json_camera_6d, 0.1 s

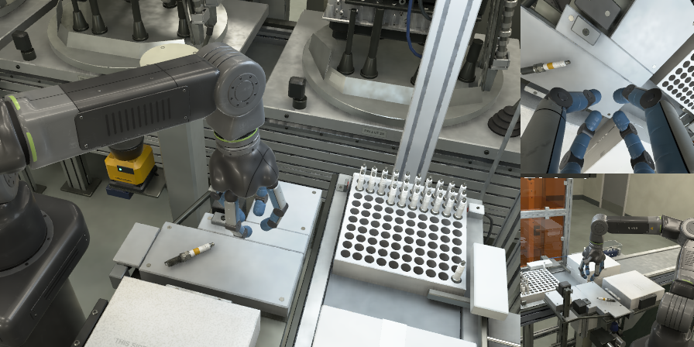R -12 70 802, 11 74 67, 90 21 -38, 27, tips 0 -22 147, 22 0 147, 0 22 147, -21 0 146. Camera 1568, 1 -72 -69
{"arm": {"position": [-0.012, 0.070, 0.802], "rotation": [0.419, -0.644, 0.641, 0.901, 0.207, -0.381], "gripper": 0.027, "thumb": [0.000, -0.022, 0.147], "index": [0.022, 0.000, 0.147], "middle": [0.000, 0.022, 0.147], "ring": [-0.021, 0.000, 0.146]}}

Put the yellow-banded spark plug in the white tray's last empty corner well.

{"arm": {"position": [-0.084, 0.070, 0.805], "rotation": [0.256, -0.669, 0.698, 0.967, 0.176, -0.186], "gripper": 0.027, "thumb": [0.000, -0.022, 0.146], "index": [0.022, 0.000, 0.147], "middle": [0.000, 0.022, 0.147], "ring": [-0.021, 0.000, 0.146]}}
